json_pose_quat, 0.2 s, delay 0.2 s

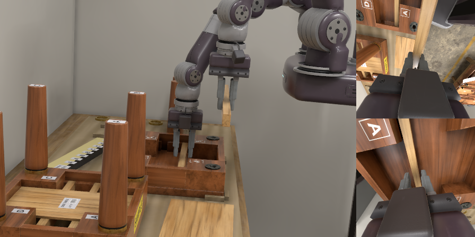R 409 131 920, 0 0 -100, 99 14 0, 30. L 278 318 1108, 1 -3 -100, -99 -14 -1, 17. Base. Camera 127 1731 1391, 18 -96 -22, -98 -20 6
{"right": {"position": [0.409, 0.131, 0.920], "rotation": [0.002, 0.656, 0.755, 0.000], "gripper": 0.030}, "left": {"position": [0.278, 0.318, 1.108], "rotation": [0.010, 0.754, -0.657, 0.015], "gripper": 0.017}, "base": [0.000, 0.000, 0.000]}

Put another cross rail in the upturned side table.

{"right": {"position": [0.372, 0.090, 0.956], "rotation": [0.002, 0.656, 0.755, -0.002]}, "left": {"position": [0.278, 0.317, 1.108], "rotation": [0.009, 0.754, -0.656, 0.016], "gripper": 0.000}}
